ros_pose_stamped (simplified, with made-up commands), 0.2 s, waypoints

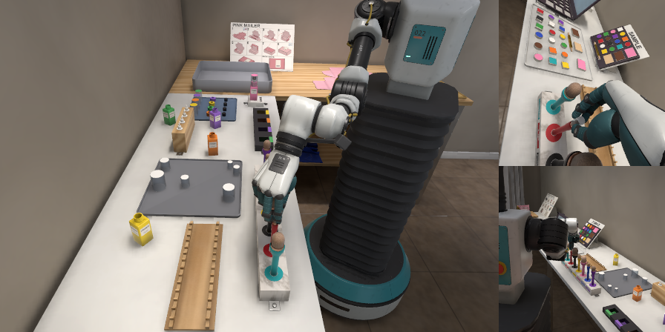R 713 -166 158, 3 0 -100, 100 0 3, 7, tips 15 35 124, 24 56 126, 7 58 125, -10 43 56, -22 42 51. Base. Camera 1169 5 620, -72 -39 -57, -49 87 3
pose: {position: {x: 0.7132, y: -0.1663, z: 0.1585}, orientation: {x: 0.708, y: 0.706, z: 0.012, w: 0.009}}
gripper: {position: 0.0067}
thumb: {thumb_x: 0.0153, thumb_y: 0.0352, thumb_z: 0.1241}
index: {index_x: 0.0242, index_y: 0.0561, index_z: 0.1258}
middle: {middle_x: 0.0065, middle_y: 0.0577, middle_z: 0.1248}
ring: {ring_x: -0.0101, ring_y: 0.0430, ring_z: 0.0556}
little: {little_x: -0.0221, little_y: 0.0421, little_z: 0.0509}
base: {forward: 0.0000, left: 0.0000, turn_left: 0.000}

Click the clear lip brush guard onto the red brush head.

pose: {position: {x: 0.7133, y: -0.1668, z: 0.1518}, orientation: {x: 0.708, y: 0.706, z: 0.012, w: 0.009}}
gripper: {position: 0.0000}
thumb: {thumb_x: 0.0160, thumb_y: 0.0446, thumb_z: 0.1212}
index: {index_x: 0.0227, index_y: 0.0504, index_z: 0.1230}
middle: {middle_x: 0.0064, middle_y: 0.0529, middle_z: 0.1231}
ring: {ring_x: -0.0102, ring_y: 0.0433, ring_z: 0.0554}
little: {little_x: -0.0214, little_y: 0.0413, little_z: 0.0508}
base: {forward: -0.0001, left: 0.0000, turn_left: 0.000}
